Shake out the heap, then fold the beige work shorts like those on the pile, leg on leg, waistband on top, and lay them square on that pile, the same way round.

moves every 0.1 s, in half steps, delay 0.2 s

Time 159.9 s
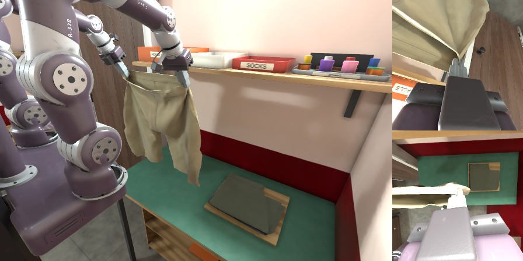C525 R490536429526587543589495455002e438473346 L418536478531586539409515539002e361474399

hold
hold
hold
hold
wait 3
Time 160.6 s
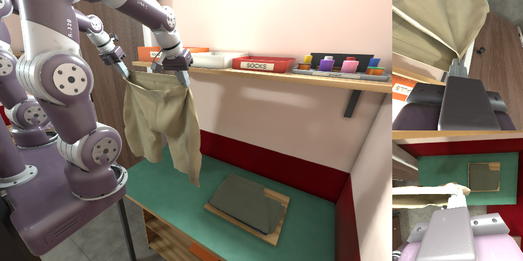C525 R490536429526587543589495455002e438473346 L418536478531586539409515539002e361474399

hold
hold
hold
hold
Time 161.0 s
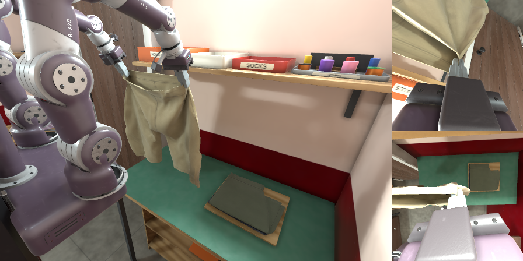C525 R490536429526587543589495455002e438473346 L418536478531586539409515539002e361474399

hold
R502502502 L500502502
R503508508 L505508506
R505514510 L507516507
R498510498 L500510498
R460464440 L460462442
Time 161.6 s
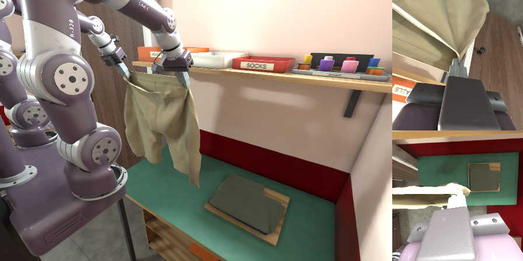C525 R490537430526587542589495455002e439473347 L419537479531587539409515539002e361474400

R422418387 L422418387
R431430398 L429430399
R476480462 L474482462
R549564569 L547566570
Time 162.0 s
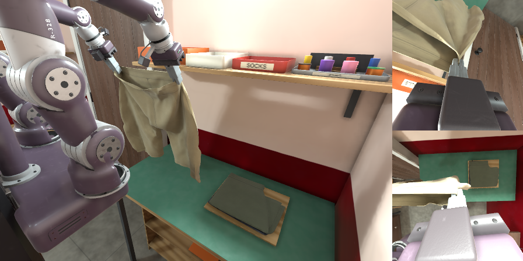C525 R481528417527586544589495455002e431474334 L410528465532586541409516539002e352474388

R597622639e589484642 L595624641
R580602616e567494608 L578604619
R524528534 L522530536
R445424419 L444426419
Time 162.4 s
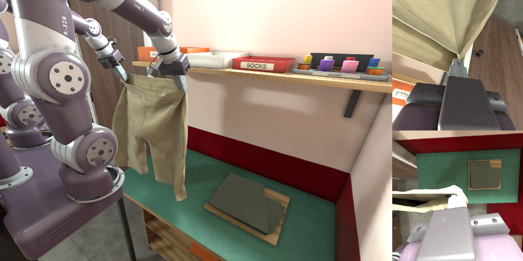C525 R490543430525588541589496455002e439472347 L420543479530588538409515538002e361472400

R398364348 L396362348
R417396376 L415396376
R478474466 L477474468
R559568586 L559568588496500504500
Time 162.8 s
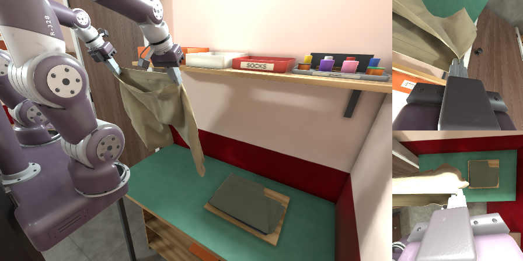C525 R480528415527585545589495455002e431473333 L409528464533585542409516539002e352473387

R602628650 L602630650
R578600611 L574604613
R519528524 L517530526
R462462442 L460462444
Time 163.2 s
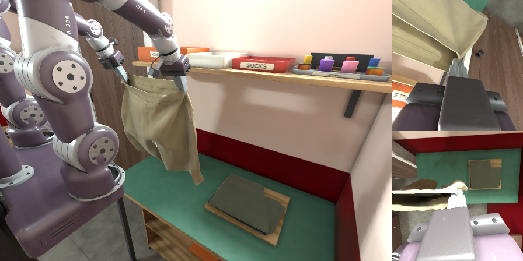C525 R491545431524588540589496455002e439472347 L420544479529588538409514538002e361472400

R436438406 L436438408
R453452430 L453452430
R486480477 L484482478
R507500509 L505502510
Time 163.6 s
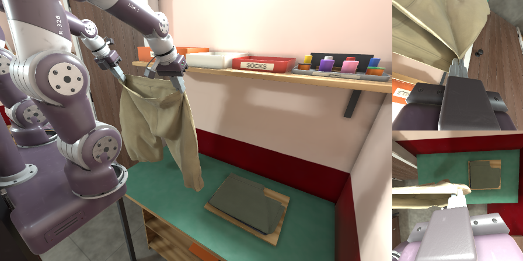C525 R484538421527586544589495455002e435472341 L413538470532585541409515539002e357472395

hold
hold
hold
hold
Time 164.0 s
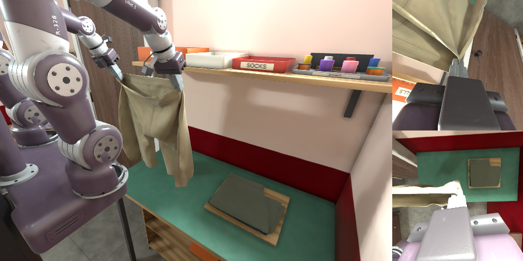C525 R485538422526587542589495455002e434472338 L414538471530587539409515539002e355472392

hold
hold
hold
hold
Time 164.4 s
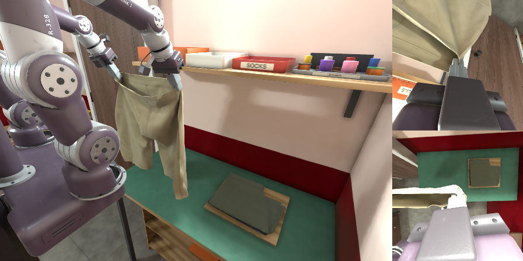C525 R483537420526587543589495455002e433472338 L412537468531586540409515539002e355472391

hold
hold
hold
hold
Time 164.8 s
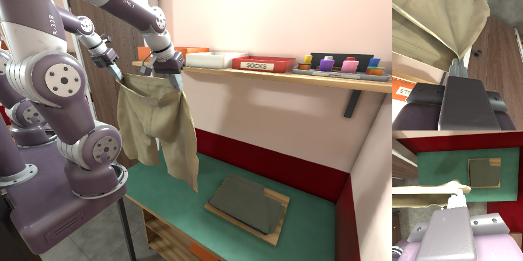C525 R484537421526587542589495455002e433472338 L413537469531586540409515539002e355472392

hold
hold
hold
hold
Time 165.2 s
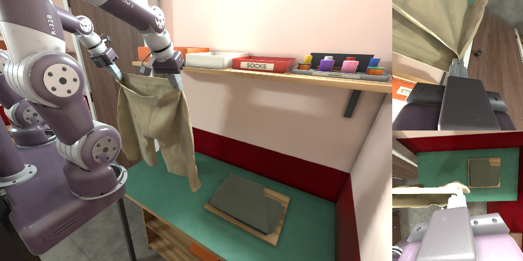C525 R484537421526587543589495455002e433472338 L413537469531586540409515539002e355472392

hold
hold
hold
hold
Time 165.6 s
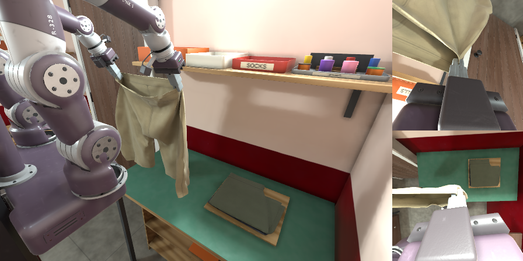C525 R484537421526587543589495455002e433472338 L413537469531586540409515539002e355472392

hold
hold
hold
hold
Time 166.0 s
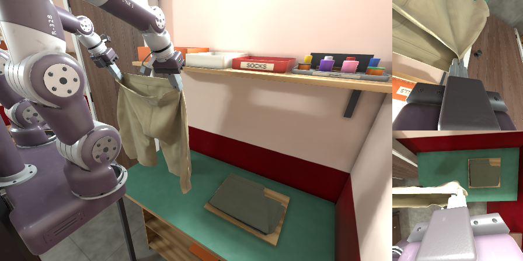C525 R484537421526587543589495455002e433472338 L413537469531586540409515539002e355472392

hold
hold
hold
hold
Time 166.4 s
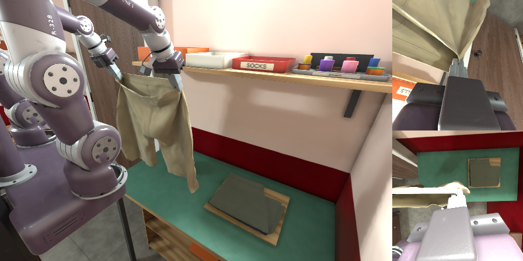C525 R484537421526587543589495455002e433472338 L413537469531586540409515539002e355472392

hold
hold
hold
hold
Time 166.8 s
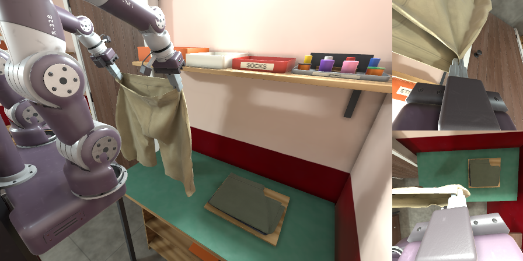C525 R484537421526587543589495455002e433472338 L413537469531586540409515539002e355472392

hold
hold
hold
hold
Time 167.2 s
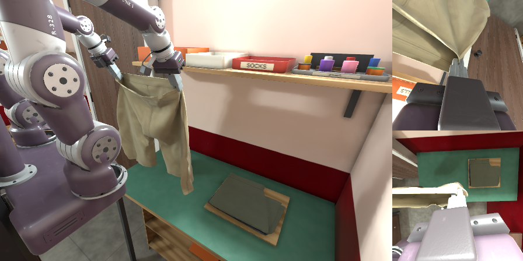C525 R484537421526587543589495455002e433472338 L413537469531586540409515539002e355472392

hold
hold
hold
hold
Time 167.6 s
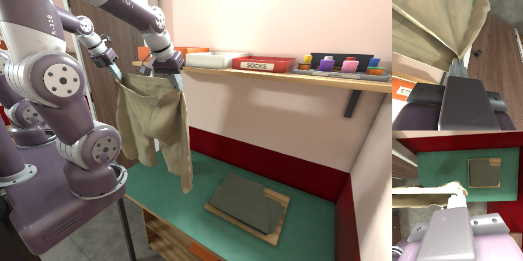C525 R484537421526587543589495455002e433472338 L413537469531586540409515539002e355472392

hold
hold
hold
hold
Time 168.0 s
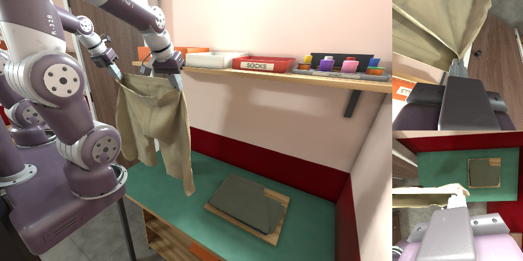C525 R484537421526587543589495455002e433472338 L413537469531586540409515539002e355472392

hold
hold
hold
hold
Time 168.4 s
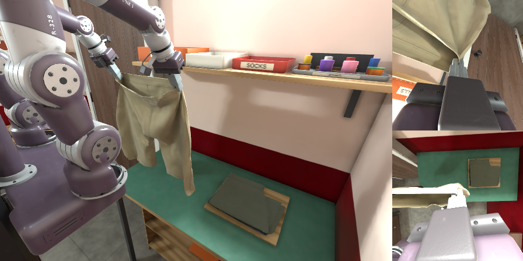C525 R484537421526587543589495455002e433472338 L413537469531586540409515539002e355472392

hold
hold
hold
hold
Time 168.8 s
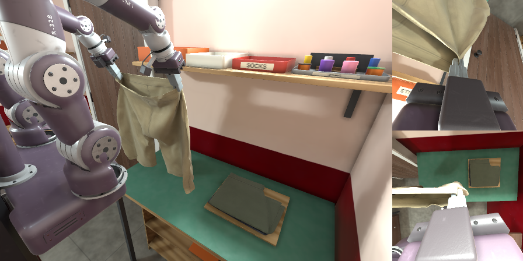C525 R484537421526587543589495455002e433472338 L413537469531586540409515539002e355472392

hold
hold
hold
hold
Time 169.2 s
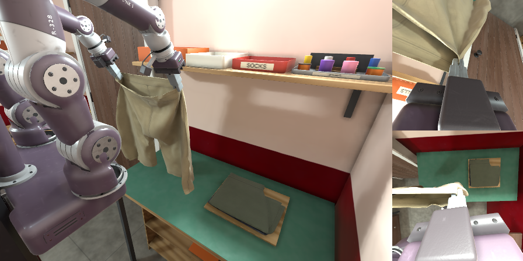C525 R484537421526587543589495455002e433472338 L413537469531586540409515539002e355472392

hold
hold
hold
hold
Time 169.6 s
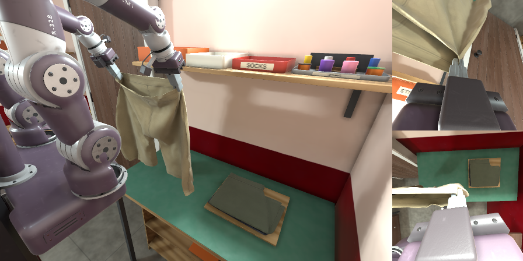C525 R484537421526587543589495455002e433472338 L413537469531586540409515539002e355472392

hold
hold
hold
hold
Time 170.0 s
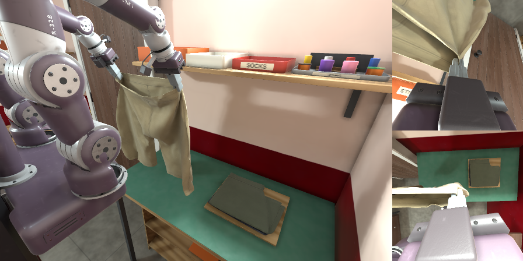C525 R484537421526587543589495455002e433472338 L413537469531586540409515539002e355472392

hold
hold
hold
hold
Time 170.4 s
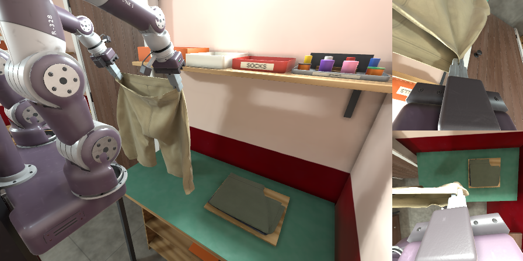C525 R484537421526587543589495455002e433472338 L413537469531586540409515539002e355472392

hold
hold
hold
hold
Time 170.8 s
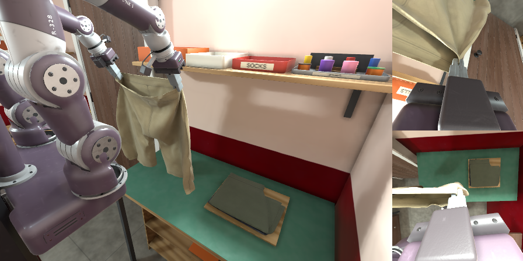C525 R484537421526587543589495455002e433472338 L413537469531586540409515539002e355472392

hold
hold
hold
hold
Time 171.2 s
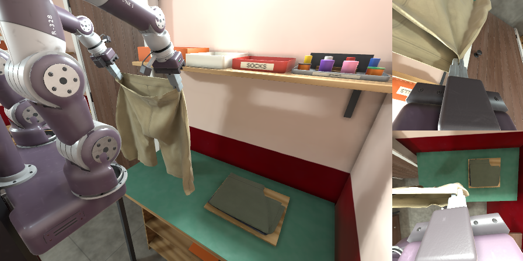C525 R484537421526587543589495455002e433472338 L413537469531586540409515539002e355472392

hold
hold
hold
hold
hold
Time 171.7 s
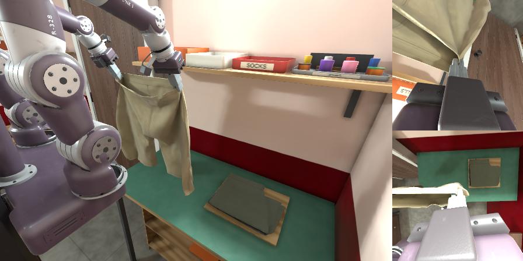C525 R484537421526587543589495455002e433472338 L413537469531586540409515539002e355472392

hold
hold
hold
hold
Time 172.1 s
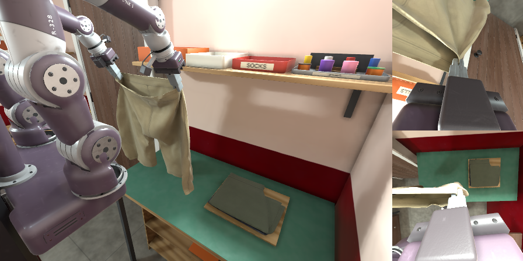C525 R484537421526587543589495455002e433472338 L413537469531586540409515539002e355472392

hold
hold
hold
hold
hold
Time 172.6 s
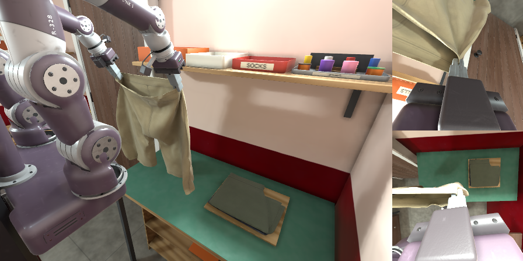C525 R484537421526587543589495455002e433472338 L413537469531586540409515539002e355472392

hold
hold
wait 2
B495500500
B482499501
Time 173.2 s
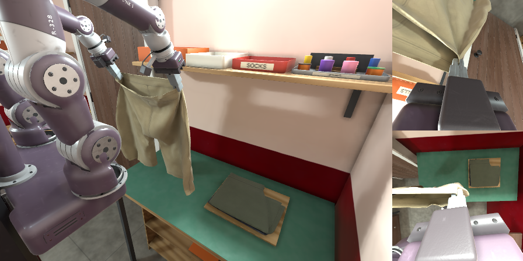C525 R484537421526587543589495455002e433472338 L413537469531586540409515539002e355472392

B467498501
B455497502
B446497502
B444496502
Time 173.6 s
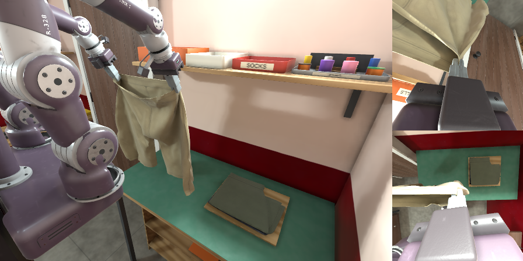C525 R481538417526587542589495455002e429472331 L410538465530587539409515538002e351472385

L500498502 B447497502
B454497502
B467498501
B483499500
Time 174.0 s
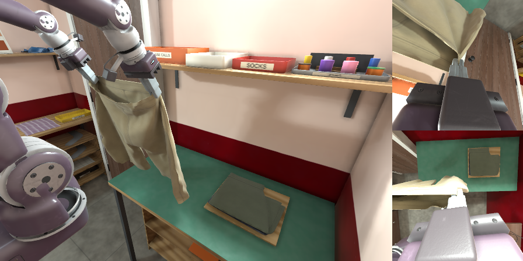C525 R468537396526586543590495456002e418472312 L397537444531586540409515538002e339472365

hold
hold
hold
hold
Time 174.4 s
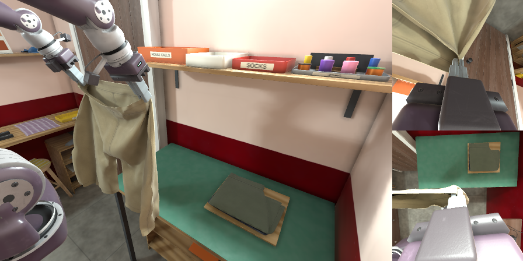C525 R463537387526587543590495456002e414472305 L391537435531586540409515538002e335472358

hold
hold
hold
hold
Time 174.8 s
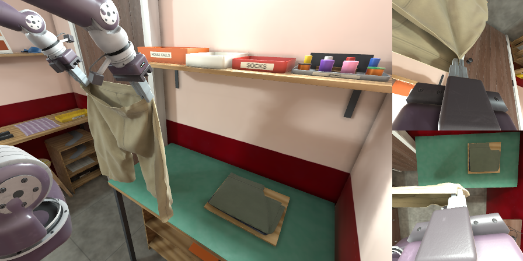C525 R463537388526587543590495456002e413472305 L392537436530586540409515538002e335472358

hold
L500498500
hold
hold
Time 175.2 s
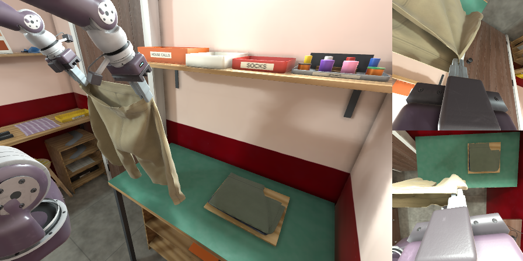C525 R463537388526587543590495456002e413472305 L392537436530586540409515538002e334472358

hold
R500500500 L498500500
R500506500e500508500 L498506500e500508500
R500516500e500518498 L500516500e500518500
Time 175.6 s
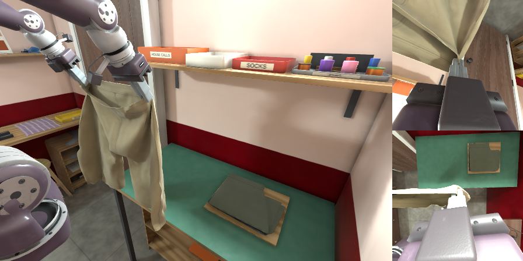C525 R463537388526587543590495456002e413472305 L392537436530586540409515538002e334472358

R500526498e500530498 L500526500e500530500
R500536498e500538500 L498536500e500538500
R500546498e500542500 L498546500e500542500
R500550498e500542502 L498550498e500542502
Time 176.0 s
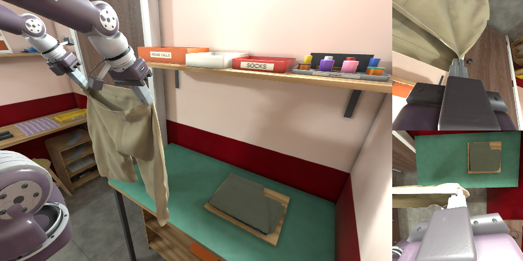C525 R463541388526587543590495456002e414476305 L392541436530586540409515538002e335476358

R500546498e500542500 L500546498e500542500
R500538500e500542500 L500540500e500542500
R500538498e500542500 L498538500e500542500
R500540498e500542500 L498540498e500542498
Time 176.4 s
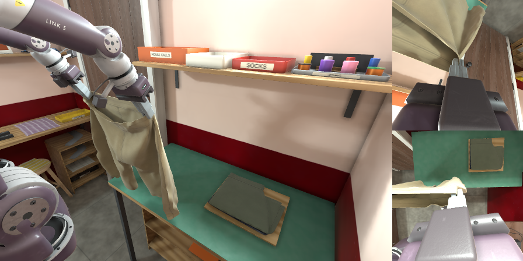C525 R463551388526587543590495456002e414485305 L392550436530586540409515538002e335485358

R500542498e500542500 L498542498e500542498
R500538500e500542500 L498540500e500542500
R500538500e500542500 L498538500e500542500
R500540498e500542500 L500540500e500542500
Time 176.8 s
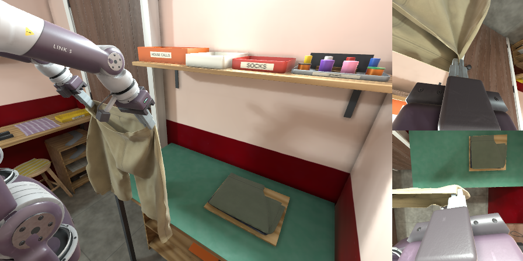C525 R463561388526587543590495456002e414494305 L392561436530586540409515538002e335494358

R500542498e500542498 L500542500e500542500
R500540498e500542500 L498538500e500542500
R500538498e500542500 L498538498e500542498
R500540498e500542500 L498540498e500542498
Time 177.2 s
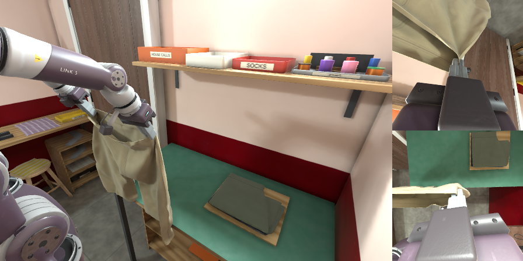C525 R463570388526587543590495456002e414503305 L392570436530586540409515538002e335503358

R500540500e500542500 L498540500e500542500
R500538500e500542500 L500538500e500542500
R500538498e500542498 L500538500e500542500
R500534498e498542498 L498536500e500542498
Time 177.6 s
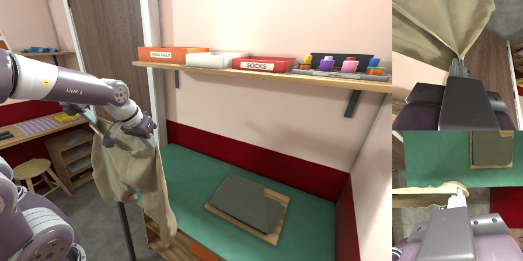C525 R463579388526587543590495456002e414512305 L392578436530586540409515538002e335512358

R500528498e498542498 L498528500e498542496
R500518500e500530498 L498516498e498530498
hold
L500502500
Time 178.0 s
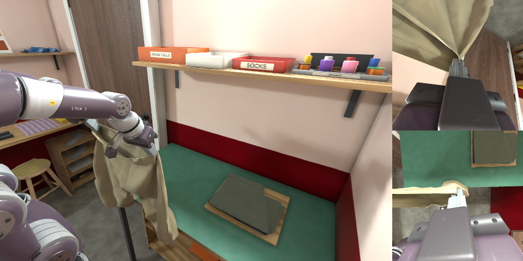C525 R463586388526587543590495456002e413521305 L392586436530586540409515538002e335521358

R500500498
hold
hold
hold
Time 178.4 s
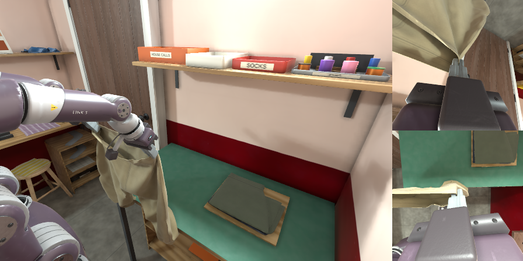C525 R463587388526587543590495456002e414522305 L392587436530586540409515538002e335522358

hold
hold
hold
hold
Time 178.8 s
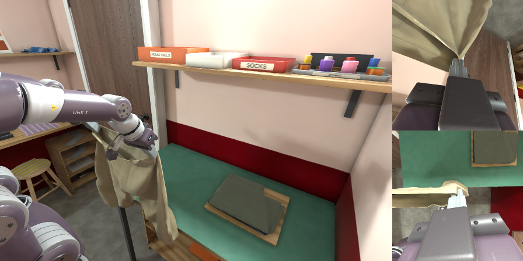C525 R463587388526587543590495456002e413522305 L392587436530586540409515538002e334522358

hold
hold
hold
hold
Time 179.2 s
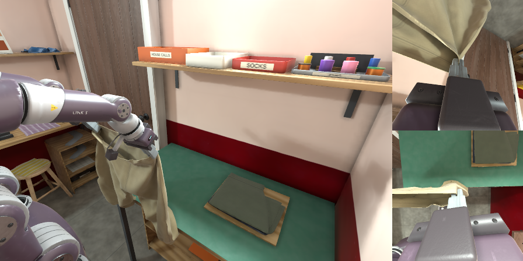C525 R463587388526587543590495456002e413522305 L392587436530586540409515538002e334522358

hold
hold
hold
hold
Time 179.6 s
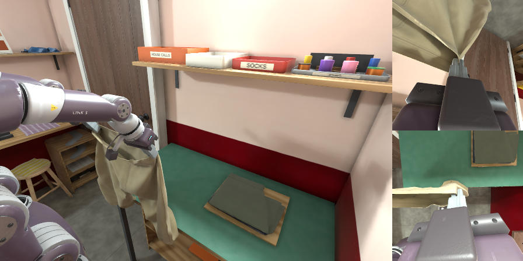C525 R463587388526587543590495456002e413522305 L392587436530586540409515538002e334522358

hold
hold
hold
hold
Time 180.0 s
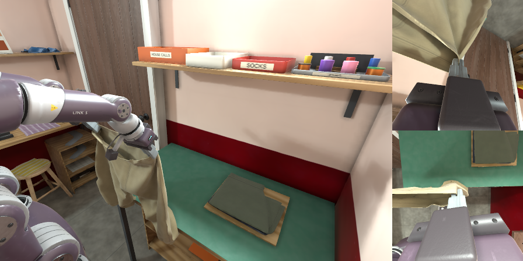C525 R463587388526587543590495456002e413522305 L392587436530586540409515538002e334522358

hold
hold
hold
hold
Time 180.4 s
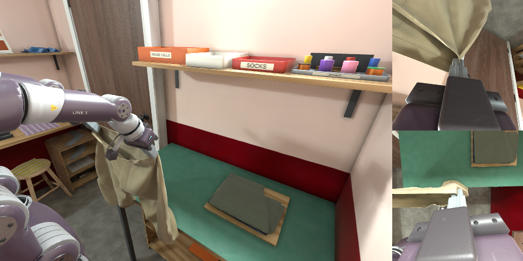C525 R463587388526587543590495456002e413522305 L392587436530586540409515538002e335522358

hold
hold
hold
hold
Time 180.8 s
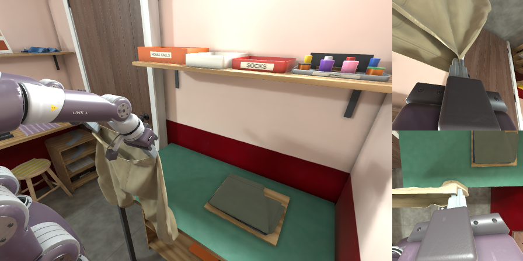C525 R463587388526587543590495456002e413522305 L392587436530586540409515538002e335522358

hold
hold
hold
hold
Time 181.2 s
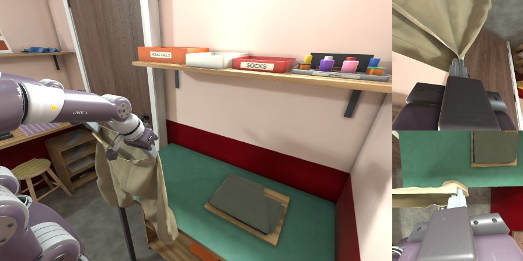C525 R463587388526587543590495456002e413522305 L392587436530586540409515538002e335522358

R500512498498498500500 L498512500498500502500
R500526498494494501500 L498526500496500504500
R500536500492492499500 L500536500495500507500
R500538500490492499500 L500540500495500507500
R500546498488490501500 L498546500493500507500
